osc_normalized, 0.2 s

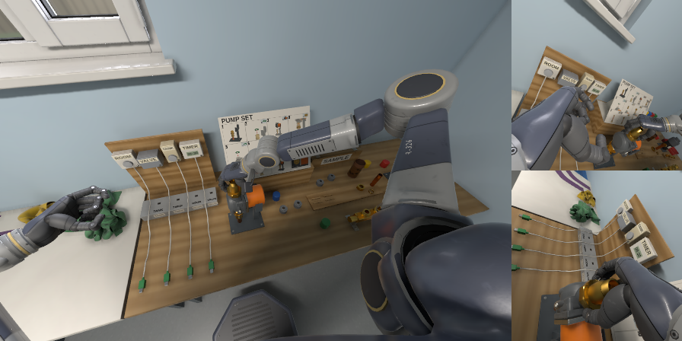R 473 -31 273, 1 0 -100, 53 85 0, 50, tips 15 13 124, 24 78 125, 6 78 125, -9 40 59, -21 40 53. L 413 291 400, 8 -95 -30, -100 -9 0, 30, tips 16 -16 107, 16 -78 107, 6 -44 74, -10 -40 66, -22 -39 59. Base. Head -14 49. Camera 109 -17 788, 64 -16 -75, -25 -97 0

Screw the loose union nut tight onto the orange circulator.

[0.000, 0.000, 0.000, -0.005, 0.014, -0.250, 0.27, 0.000, 0.000, 0.000, 0.000, 0.000, 0.000, 0.000, 0.000, 0.000, -0.006, 0.006, -0.007, -0.001, 0.003, -0.007, 0.000, 0.000, 0.000, 0.000, 0.000, 0.000, 0.37, 0.000, 0.000, 0.000, 0.000, 0.000, 0.000, 0.000, 0.000, 0.000, 0.000, 0.000, 0.000, 0.000, 0.000, 0.000, 0.000, 0.000, 0.000, 0.000, 0.000]
